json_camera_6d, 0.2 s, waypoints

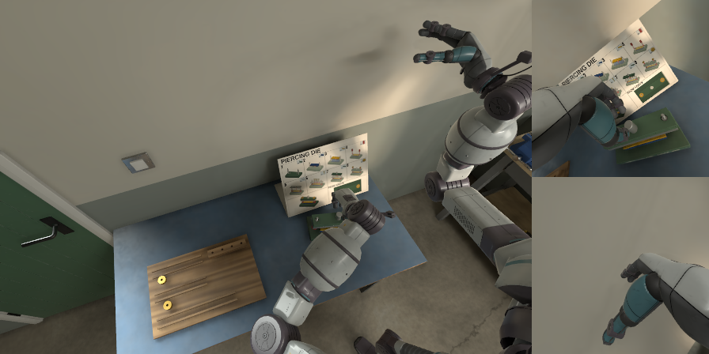R 425 -361 723, -91 -33 25, 41 -80 45, 119, tips 21 -14 152, 30 130 154, 6 130 155. L 299 133 1069, 1 51 86, 23 83 -50, 34, tips 22 -31 153, 34 -85 155, 9 -85 155. Base. Camera 1156, -3 -55 -83
{"right": {"position": [0.425, -0.361, 0.723], "rotation": [-0.054, -0.510, -0.859, 0.407, -0.796, 0.447], "gripper": 0.119, "thumb": [0.021, -0.014, 0.152], "index": [0.030, 0.130, 0.154], "middle": [0.006, 0.130, 0.155]}, "left": {"position": [0.299, 0.133, 1.069], "rotation": [0.972, -0.205, 0.116, 0.235, 0.835, -0.498], "gripper": 0.034, "thumb": [0.022, -0.031, 0.153], "index": [0.034, -0.085, 0.155], "middle": [0.009, -0.085, 0.155]}, "base": [0.000, 0.000, 0.000]}

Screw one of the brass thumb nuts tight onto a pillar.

{"right": {"position": [0.426, -0.361, 0.723], "rotation": [-0.054, -0.510, -0.859, 0.407, -0.796, 0.447], "gripper": 0.119, "thumb": [0.021, -0.014, 0.152], "index": [0.030, 0.130, 0.154], "middle": [0.006, 0.130, 0.155]}, "left": {"position": [0.299, 0.133, 1.069], "rotation": [0.972, -0.204, 0.116, 0.235, 0.835, -0.498], "gripper": 0.044, "thumb": [0.021, -0.016, 0.156], "index": [0.031, -0.104, 0.157], "middle": [0.008, -0.069, 0.140]}, "base": [0.000, 0.000, 0.000]}
